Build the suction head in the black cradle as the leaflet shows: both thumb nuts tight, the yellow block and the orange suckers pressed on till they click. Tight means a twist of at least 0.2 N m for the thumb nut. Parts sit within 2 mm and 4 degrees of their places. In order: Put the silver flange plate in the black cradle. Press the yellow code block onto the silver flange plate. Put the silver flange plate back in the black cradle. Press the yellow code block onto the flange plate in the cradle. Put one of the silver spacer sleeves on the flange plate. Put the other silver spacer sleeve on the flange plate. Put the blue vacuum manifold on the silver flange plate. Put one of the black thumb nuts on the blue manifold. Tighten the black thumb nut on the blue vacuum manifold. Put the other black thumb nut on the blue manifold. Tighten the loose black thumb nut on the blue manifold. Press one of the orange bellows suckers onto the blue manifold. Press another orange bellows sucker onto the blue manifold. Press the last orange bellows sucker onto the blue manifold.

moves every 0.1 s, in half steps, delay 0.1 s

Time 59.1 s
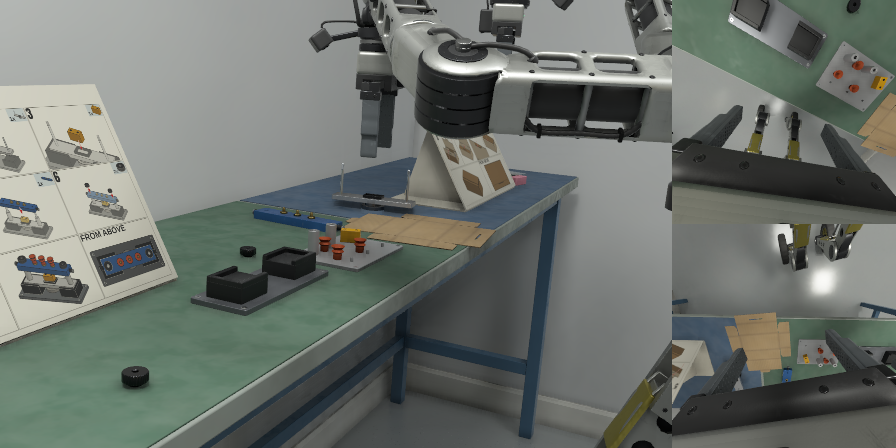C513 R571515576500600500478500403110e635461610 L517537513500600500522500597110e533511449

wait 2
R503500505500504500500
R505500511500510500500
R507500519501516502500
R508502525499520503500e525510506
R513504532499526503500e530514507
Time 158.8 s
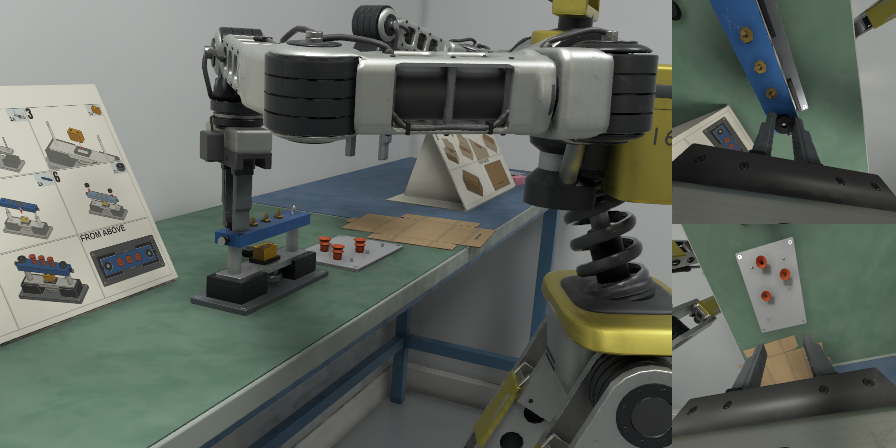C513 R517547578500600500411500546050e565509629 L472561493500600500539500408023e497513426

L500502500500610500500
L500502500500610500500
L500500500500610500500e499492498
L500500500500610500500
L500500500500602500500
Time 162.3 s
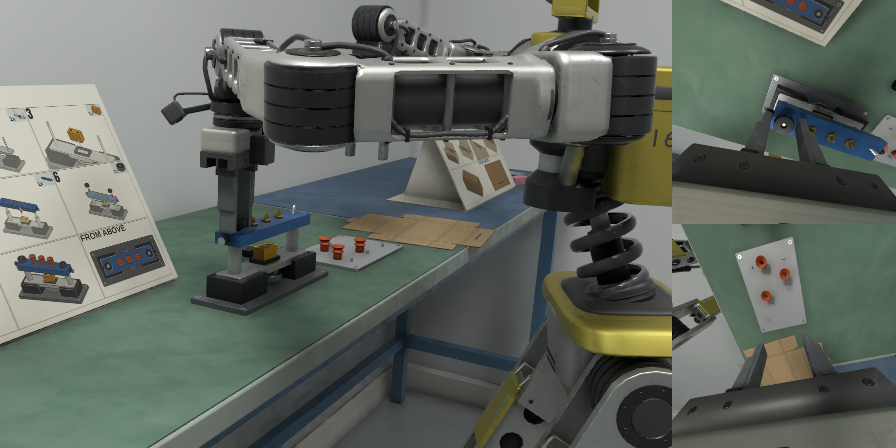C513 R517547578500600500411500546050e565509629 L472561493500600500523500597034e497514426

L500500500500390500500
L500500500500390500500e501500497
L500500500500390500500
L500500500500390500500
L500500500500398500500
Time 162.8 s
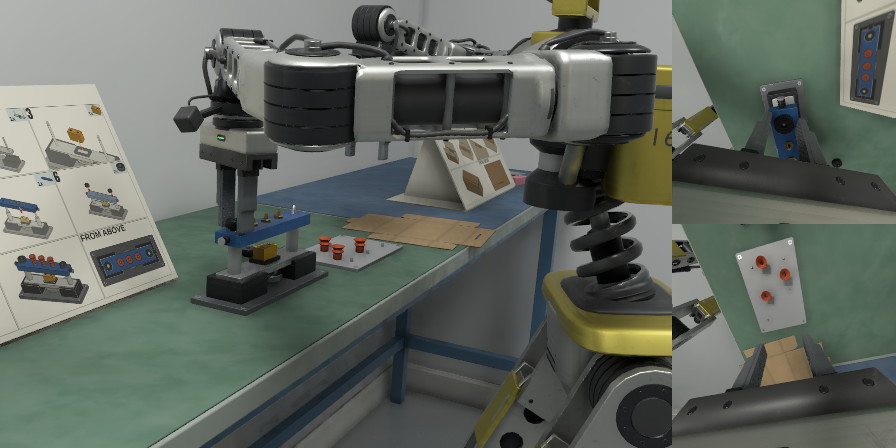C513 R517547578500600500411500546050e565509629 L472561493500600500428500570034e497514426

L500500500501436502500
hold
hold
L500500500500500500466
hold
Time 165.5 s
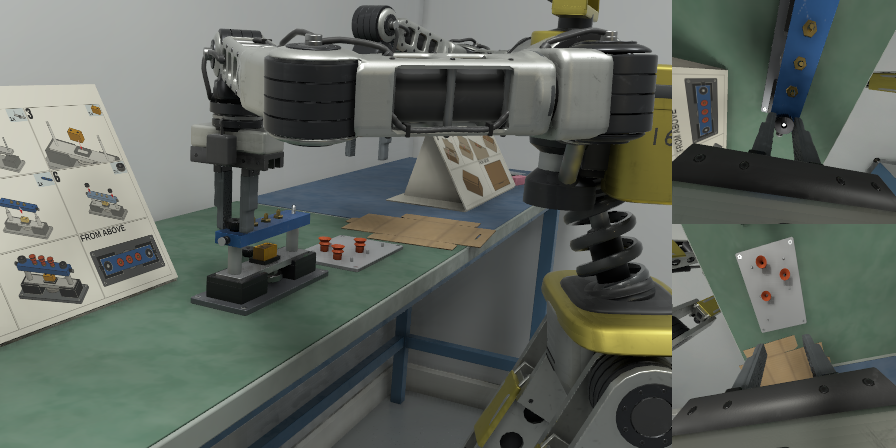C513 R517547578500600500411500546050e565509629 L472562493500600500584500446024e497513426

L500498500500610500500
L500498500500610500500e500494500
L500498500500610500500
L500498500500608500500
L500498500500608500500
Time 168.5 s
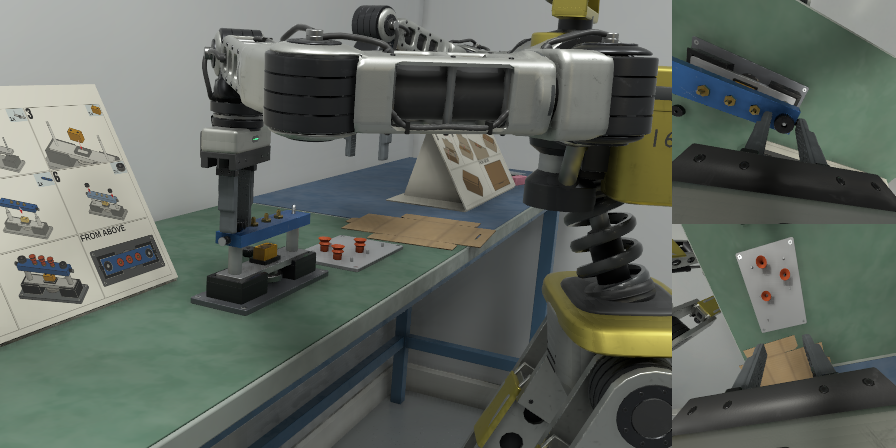C513 R517547578500600500411500546050e565509629 L472562493500600500481500402034e497513426

L500498500500392500500
L500498500500392500500
L500500500500390500500e499498503
L500500500500390500500
L500500500500392500500
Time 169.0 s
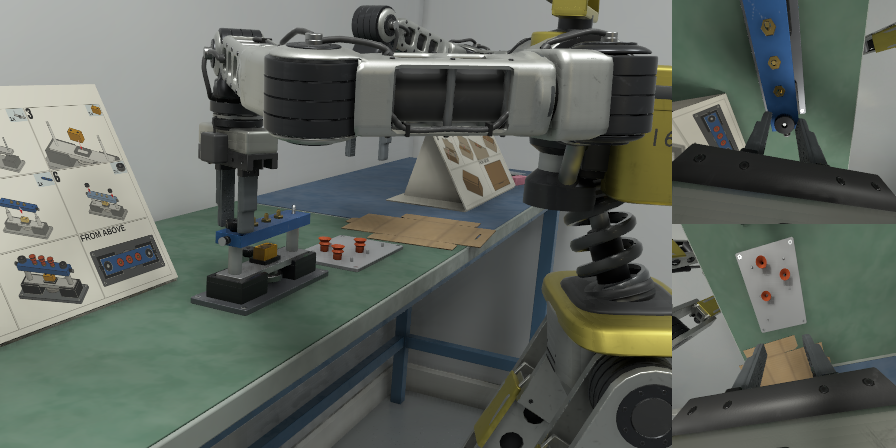C513 R517547578500600500411500546050e565509629 L472561493500600500574500432034e497513426

L500500500500392500500
L500500500500392500500e499498503
L500500500500392500500
L500500500500392500500
L500500500500392500500
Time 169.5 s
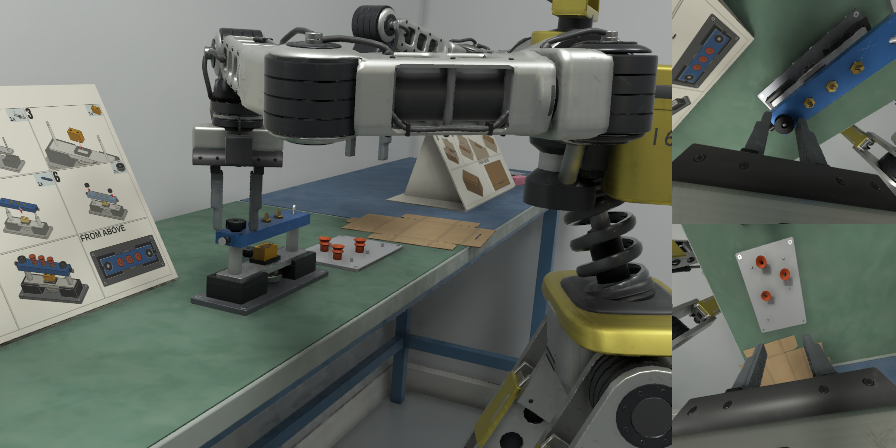C513 R517547578500600500411500546050e565509629 L472561493500600500596500527034e497513426

L500500500500392500500e499500503
L500500500500392500500
L500500500500392500500
L500500500500392500500
L500500500500390500500e500498500
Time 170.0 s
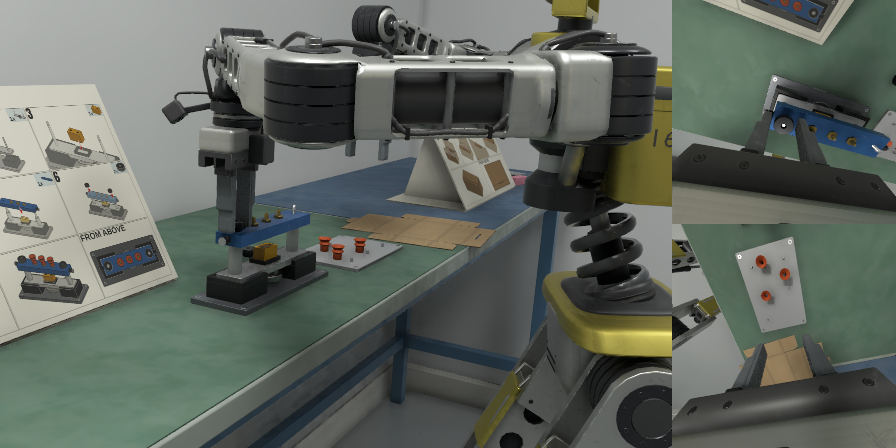C513 R517547578500600500411500546050e565509629 L472561493500600500528500596034e497514426

L500500500502390499500
L500500500502392499500
L502502499500416500500
L500500500500460500500
L500500500500490500500
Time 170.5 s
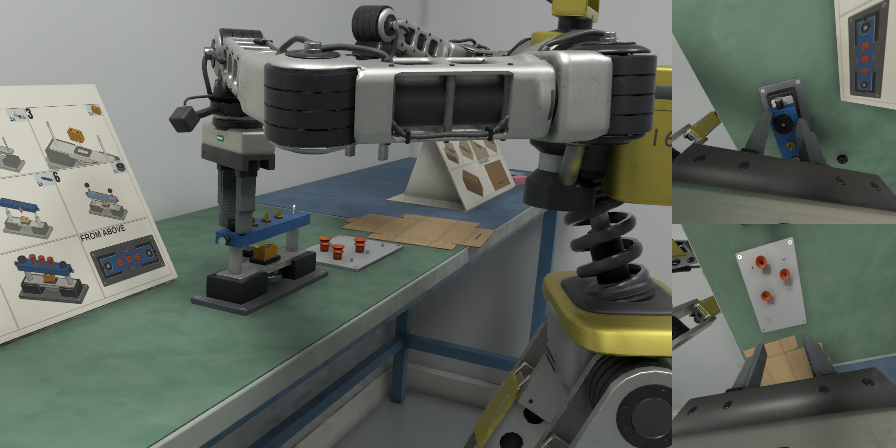C513 R517547578500600500411500546050e565509629 L472562493500600500438500578034e497515426

hold
L500500500500500500466
hold
hold
hold
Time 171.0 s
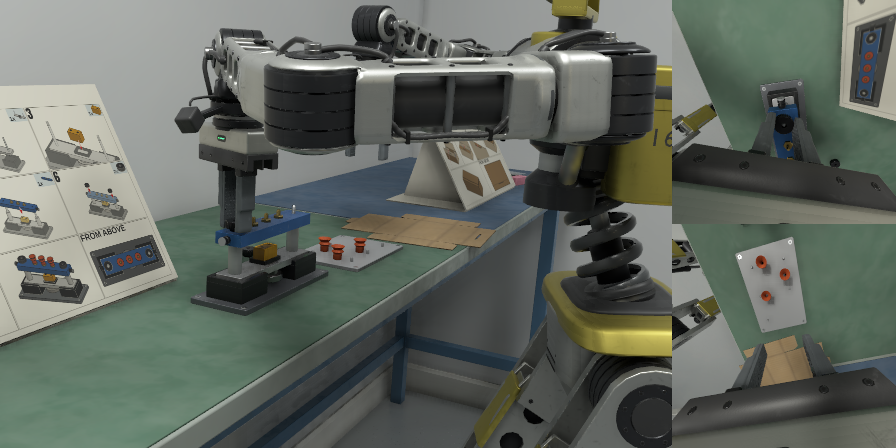C513 R517547578500600500411500546050e565509629 L472561493500600500434500575024e497515426

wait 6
L500502500500544500500
L500502500500588500500e500494500
Re500502500 L500502500500604500500
L500502500500604500500
L500500500500604500500e499496503
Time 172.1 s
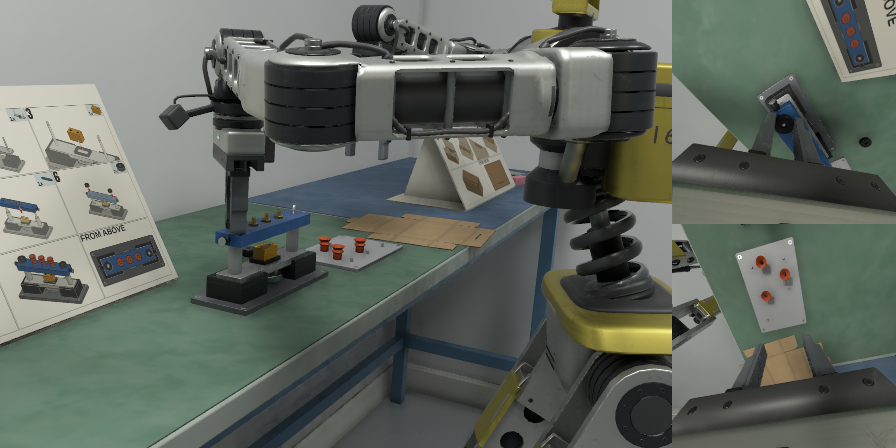C513 R517547578500600500411500546050e565509629 L472562493500600500480500598024e497514426

L500500500500604500500
L500500500500604500500
L500500500500604500500
L500500500500604500500e499494503
Re497506499 L500500500500604500500
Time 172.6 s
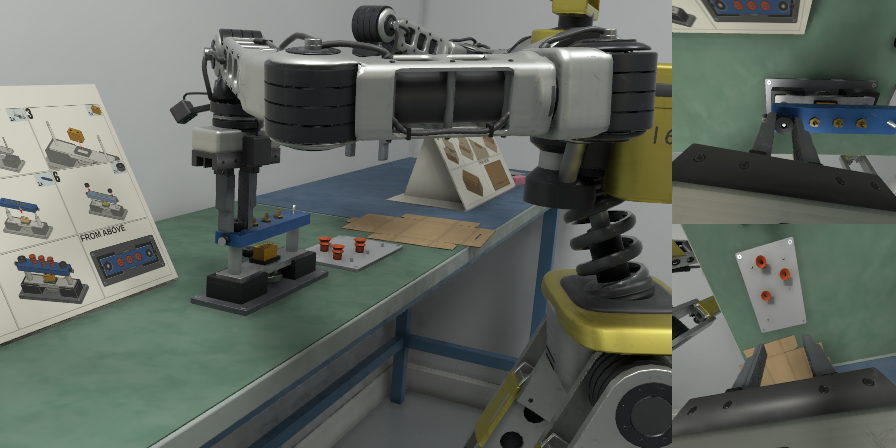C513 R517547578500600500411500546050e565509629 L472562493500600500570499571023e497514426

L500500500500604500500e499496503
L500500500500604500500
L500500500500604500500
L500500500500598500500
L500500500500562500500
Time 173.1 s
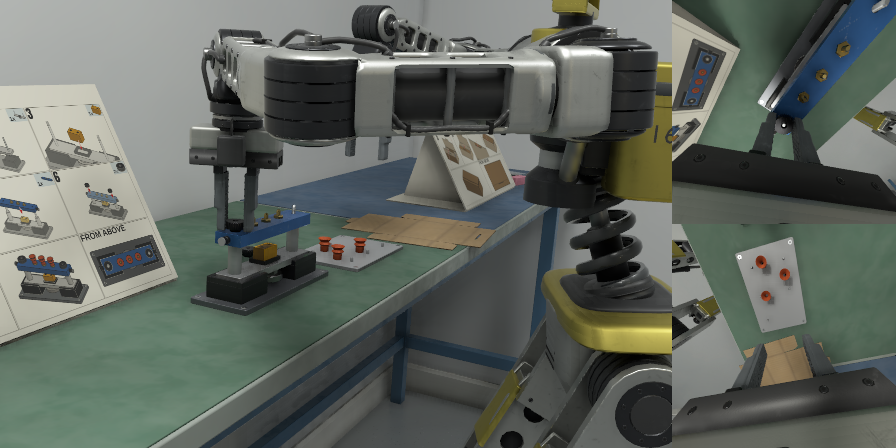C513 R517547578500600500411500546050e565509629 L472562493501600500598499482023e497513426

hold
hold
hold
L500500500500534500500
L500500500500568500500
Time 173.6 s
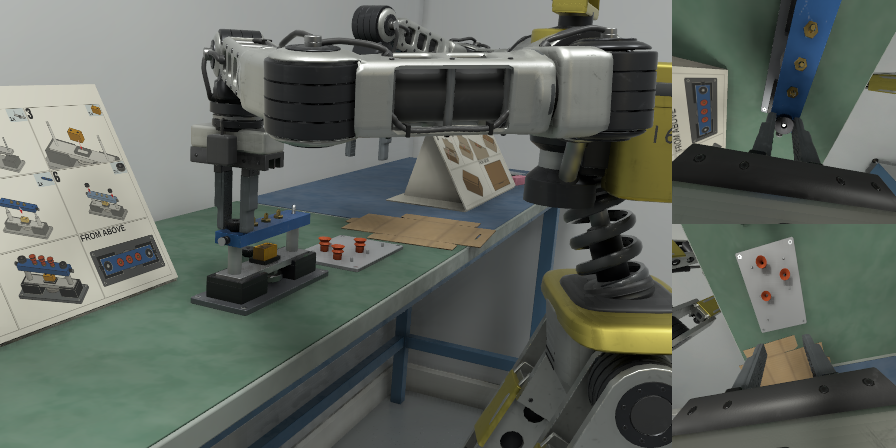C513 R517547578500600500411500546050e565509629 L472562493501600500590500456023e497514426

L500500500500580500500
L500500500500582500500
L500500500500582500500
L500500500500582500500e500494500
L500500500500582500500
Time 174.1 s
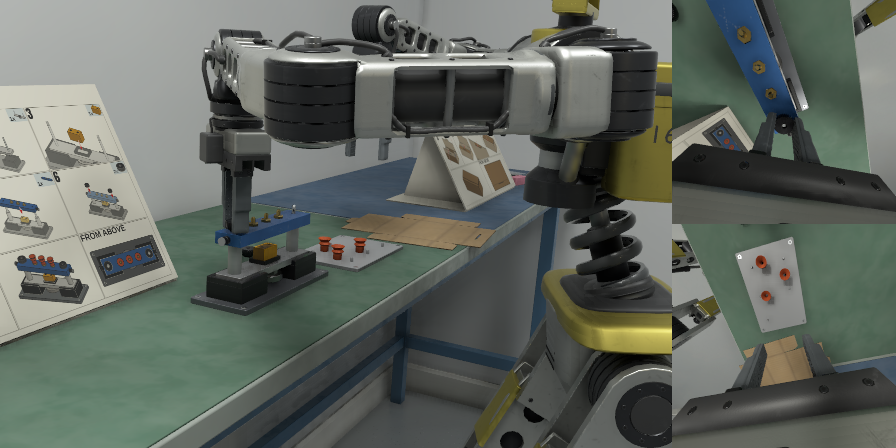C513 R517547578500600500411500546050e565509629 L472562493500600500540500408023e497514426

L500500500500582500500
L500500500500582500500
L500500500500582500500
L500500500500496500500
hold
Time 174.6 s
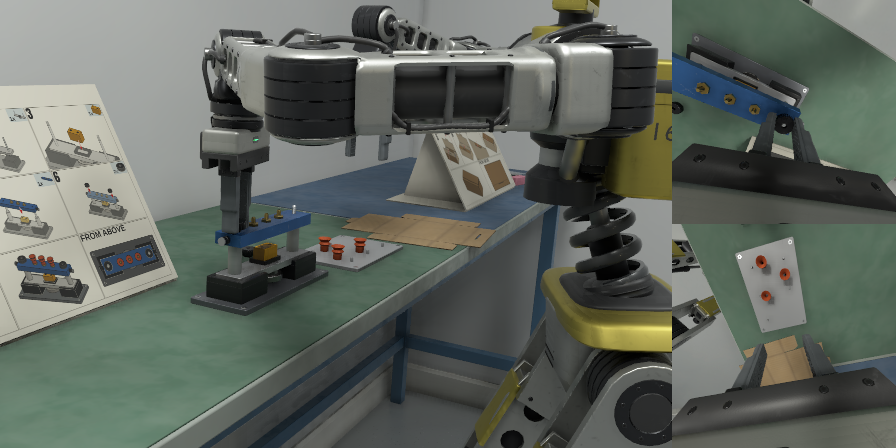C513 R517547578500600500411500546050e565508629 L472562493500600500467500406023e497513426

hold
hold
hold
L500500500500524500500
L500500500500550500500
L500500500500564500500
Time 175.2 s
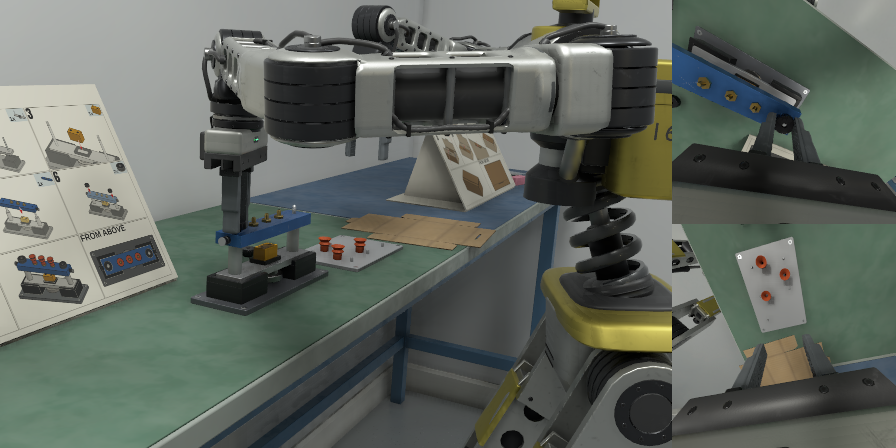C513 R517547578500600500411500546050e565508629 L472562493500600500476500403023e497514426

L500500500500566500500
L500500500500566500500e500494500
L500500500500560500500
L500500500500538500500
hold
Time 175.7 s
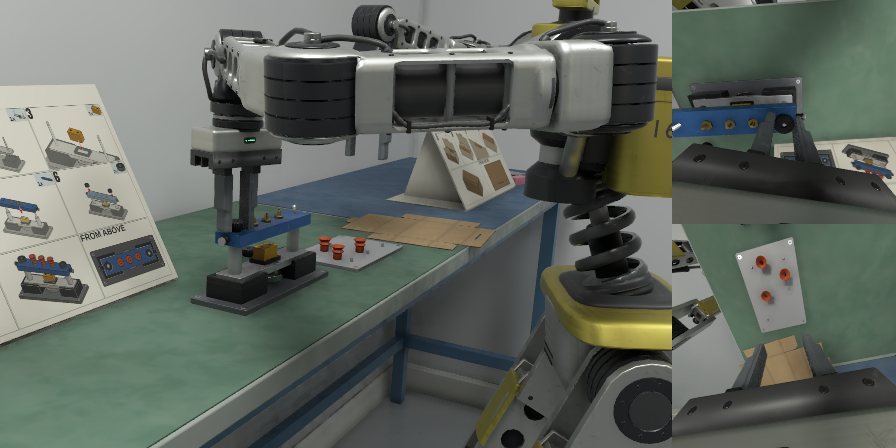C513 R517547578500600500411500546050e566507629 L472562493500600500431500428025e497513426

L500500500500504500500
hold
L500500500500502500515
L500500500500500500511
hold
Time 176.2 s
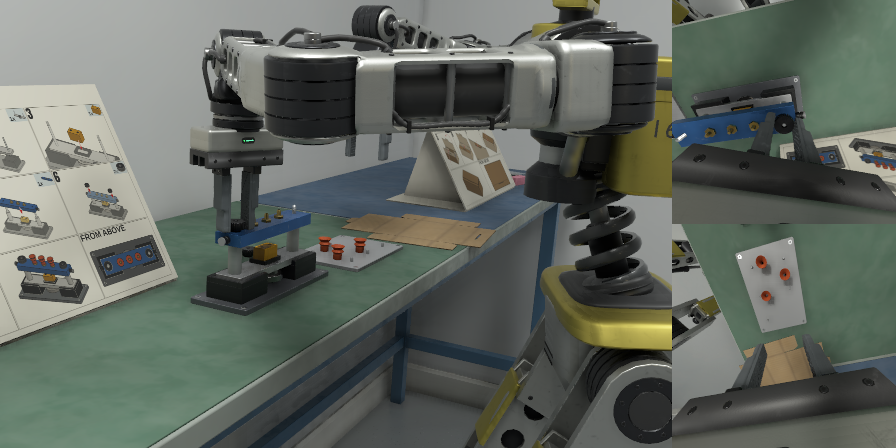C513 R517547578500600500411500546050e566507629 L472562493500600500423500436039e497513426

hold
R497502497500498500489 L501496497
R479514487500486500500 L503476492
R459526476500474500500 L508456483500496500500
R450532469500466500500 L518460466500484500500
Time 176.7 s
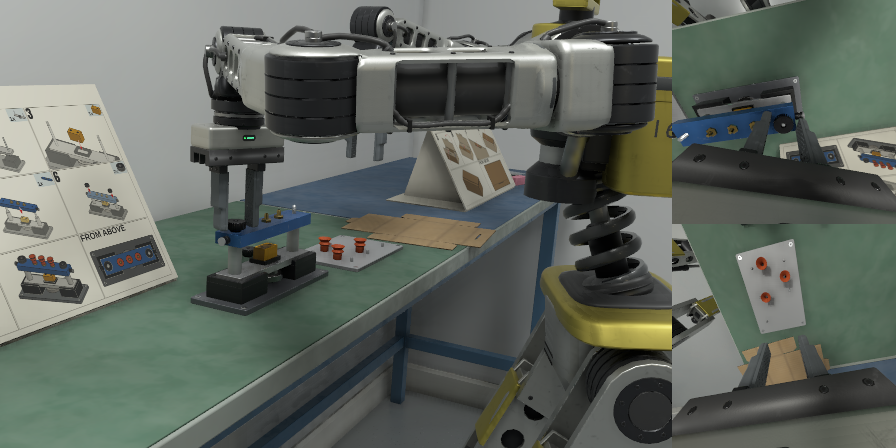C513 R515549577500600500409500542039e563508629 L473560492500600500423500436036e497512425

R447532468500464500500 L530476448500470500500
R445532467500464500500 L537488434500464500500e526492433
R445534467500464500500 L537490430500464500500
R445534467501464502500 L539490429499464498500
R445534467501464502500 L541490428499464498500
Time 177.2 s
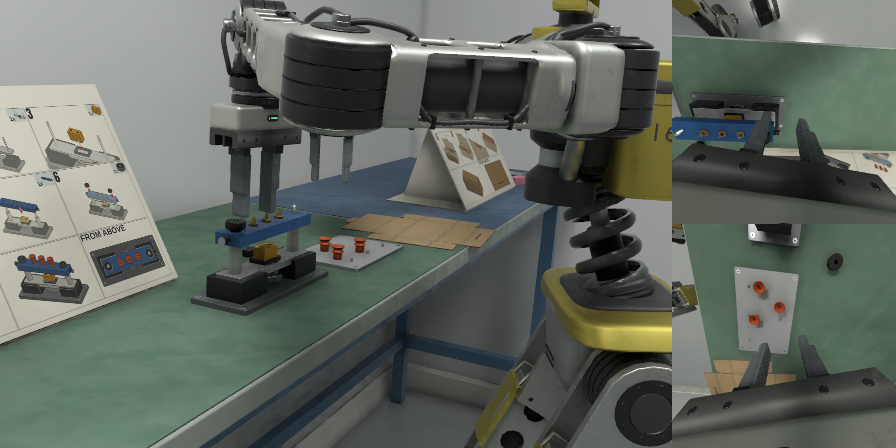C513 R500558568501600500401501510039e546513623 L480553478499600500442499419036e503509411

R445534467500464500500 L541492428500464500500
R445534467498464501500 L538494427500462500500
R445534467498464501500 L540492426499462498500
R445534467501464502500 L541492428499464498500
R445532467501462502500 L539492429499464498500
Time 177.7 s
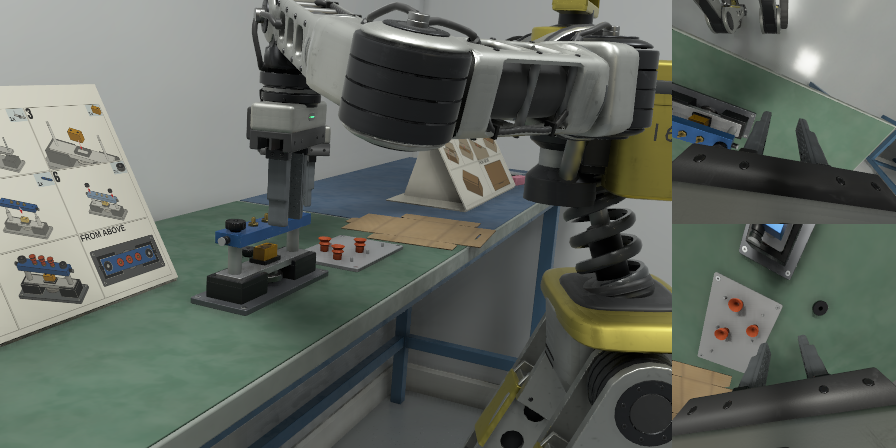C513 R485567559501600500403501476039e532518614 L491550458499600500474500404036e516509392

R445532469500464500500 L539492429499464498500
R453528472498470501500e468504466 L539492429500466500500
R462522477499476503500 L538492432500466500500
R479512487501486502500 L532492443500470500500
L523494458499478498500
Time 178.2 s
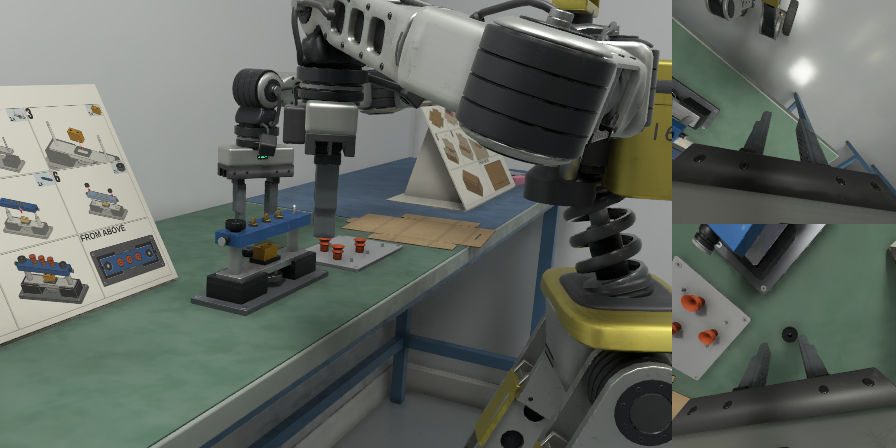C513 R472575551500600500415500448039e522520603 L502548439499600500507500400036e537508377

L512496477
hold
L500500500500500500500
hold
hold
R498522501
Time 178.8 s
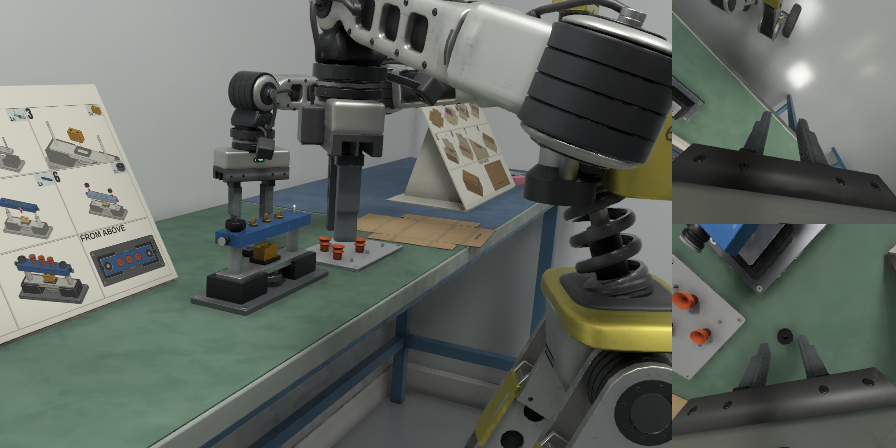C513 R471576551500600500416500446039e521520603 L505547433500600500517500401036e544508374

R496542502
R498548501
R498538501
R500522500
hold
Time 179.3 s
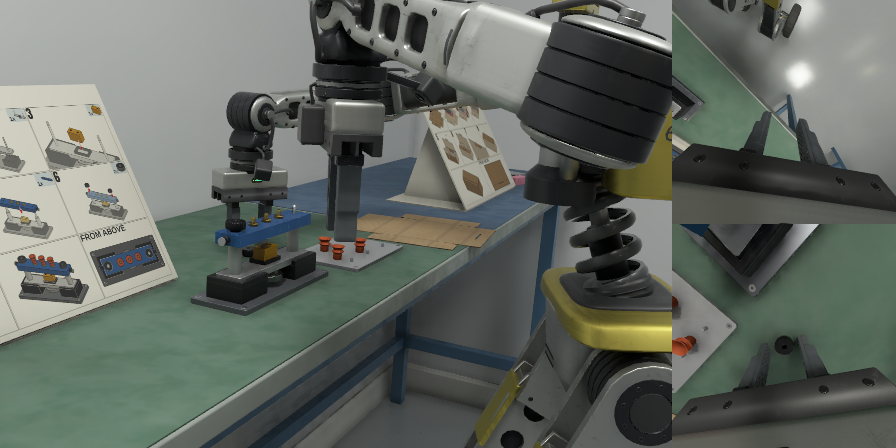C513 R471584551500600500416500447039e521524602 L505547433500600500517500401036e544508374

hold
R500500500500500500460
hold
hold
hold
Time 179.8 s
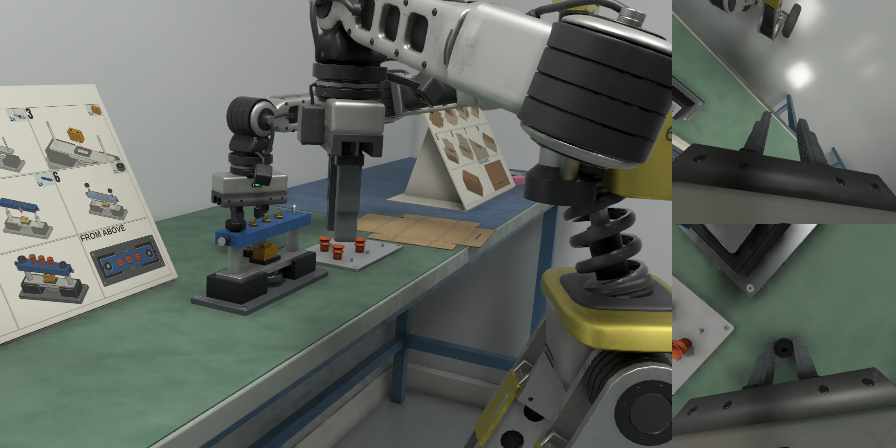C513 R471585551500600500416500446025e522524602 L505547433500600500517500401036e544508374

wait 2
R503474497
R507450491500496500500
R512444482500484500500
R518450475500472500500
R520450470500468500500
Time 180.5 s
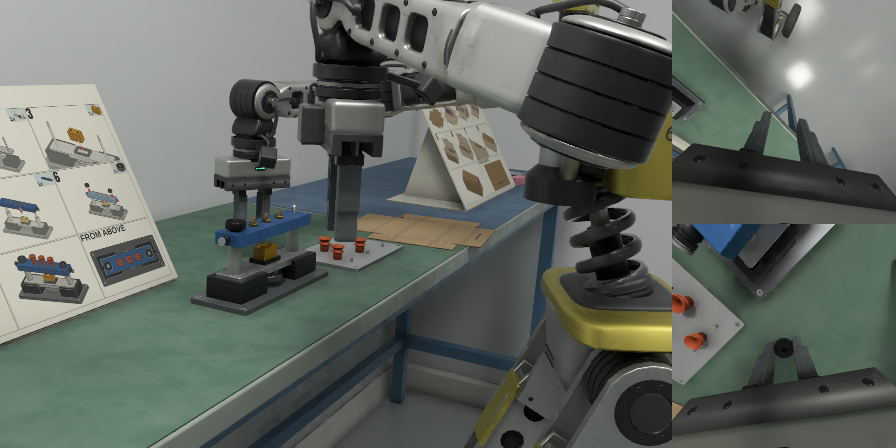C513 R472579550500600500417500444025e521521602 L505547433500600500517500401036e544508374

R522446465500466500500
R524446464500466500500
R524446464499466498500
R524450464499466498500
R526456463500466500500
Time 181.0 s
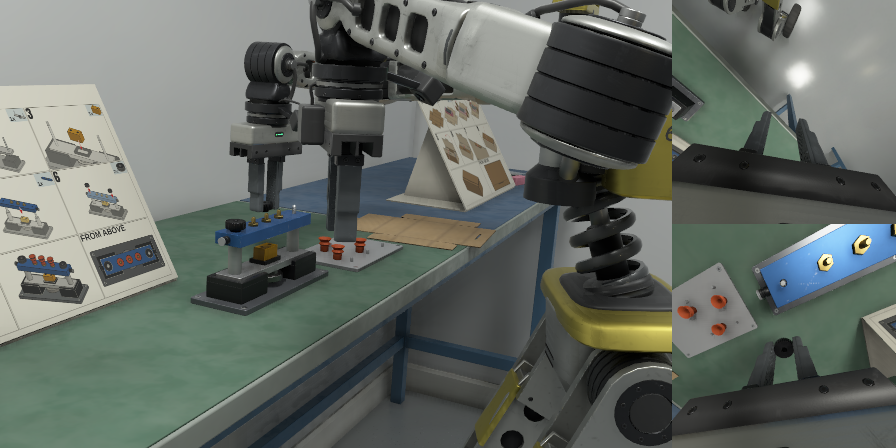C513 R478563540500600500441500420025e518515600 L505547433500600500517500401036e544508374

R529464457500468500500
R532474452500468500500
R526488459500474500500
R518500471500484500500
R511504485499492498500 L500500500
